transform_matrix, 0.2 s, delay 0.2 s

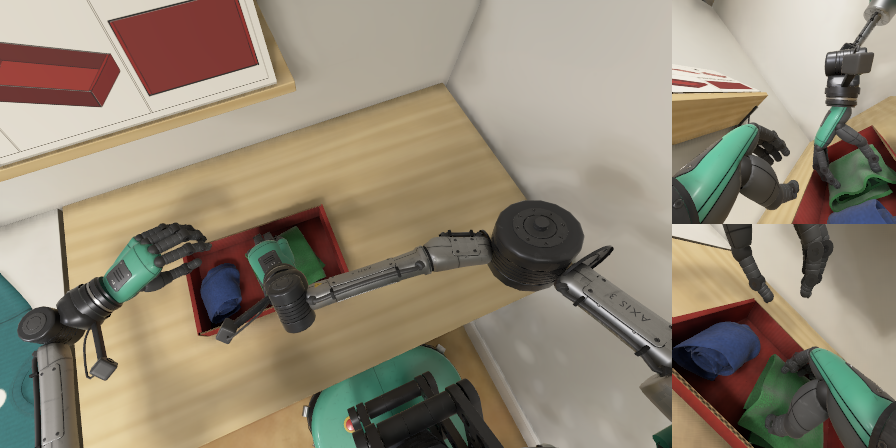R 496 167 37, 7 0 -100, 98 17 7, 70, tips 15 8 124, 20 87 126, 4 99 125, -12 99 121, -27 97 106. L 543 269 137, 23 -73 -65, -21 61 -76, 37, tips 15 -21 124, 21 -73 125, 4 -73 125, -13 -73 122, -27 -75 110. Base. Camera 300 103 676, 35 -14 -93, -38 -93 0
right matrix: -0.173 0.982 0.071 0.496 0.985 0.173 -0.004 0.167 -0.016 0.069 -0.997 0.037; gripper: 0.070; thumb: 0.015 0.008 0.124; index: 0.020 0.087 0.126; middle: 0.004 0.099 0.125; ring: -0.012 0.099 0.121; little: -0.027 0.097 0.106
left matrix: -0.951 -0.207 0.227 0.543 -0.308 0.614 -0.727 0.269 0.011 -0.762 -0.648 0.137; gripper: 0.037; thumb: 0.015 -0.021 0.124; index: 0.021 -0.073 0.125; middle: 0.004 -0.073 0.125; ring: -0.013 -0.073 0.122; little: -0.027 -0.075 0.110
base: 0.000 0.000 0.000

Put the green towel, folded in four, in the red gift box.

right matrix: -0.172 0.982 0.071 0.497 0.985 0.173 -0.004 0.167 -0.016 0.069 -0.997 0.037; gripper: 0.076; index: 0.020 0.091 0.126; middle: 0.004 0.106 0.125; ring: -0.012 0.104 0.122; little: -0.028 0.101 0.104
left matrix: -0.951 -0.208 0.227 0.543 -0.308 0.614 -0.727 0.269 0.012 -0.762 -0.648 0.137; ring: -0.012 -0.073 0.122
